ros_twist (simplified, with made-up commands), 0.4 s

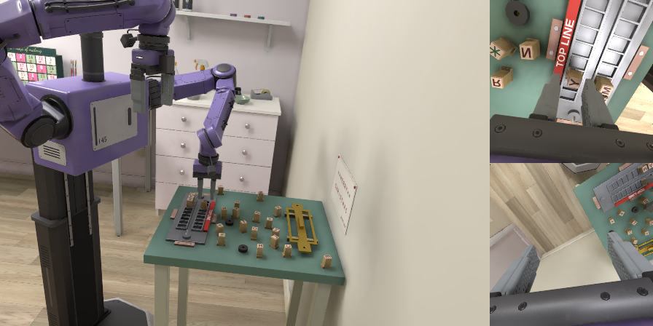R 391 -163 453, 0 0 -100, 0 100 0, 94. L 377 155 72, 0 0 -100, -90 -43 0, 31. Base. Camera 906 -857 666, -34 86 -38, 91 40 10

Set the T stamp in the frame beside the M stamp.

right_twist: {linear: {x: 0.000, y: 0.000, z: 0.000}, angular: {x: 0.00, y: 0.00, z: 0.00}}
right_gripper: {position: 0.094}
left_twist: {linear: {x: 0.146, y: -0.029, z: 0.003}, angular: {x: 0.00, y: 0.00, z: 1.69}}
left_gripper: {position: 0.031}
cmd_vel: {linear: {x: 0.000, y: 0.000}, angular: {z: 0.000}}
